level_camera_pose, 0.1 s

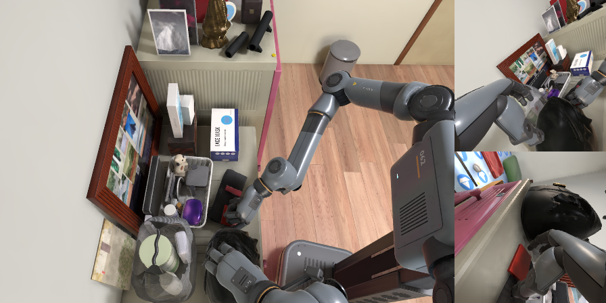R 19 928 320, -70 70 11, -24 -9 -97, 53, tips 23 -1 124, 28 92 125, 6 44 75, -13 40 67. L 28 697 123, -7 98 20, 78 18 -60, 62, tips 17 -8 124, 27 -86 125, 6 -87 125, -16 -86 121. Camera 2058, 1 86 51, 100 -2 0
R505732330430570511476491403053t500500500i500500500m500500500r500500500 L507674281493598520578518440062t500500500i500500500m500500500r500500500

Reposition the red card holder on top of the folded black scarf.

R504733330430570512475491404052t497501500
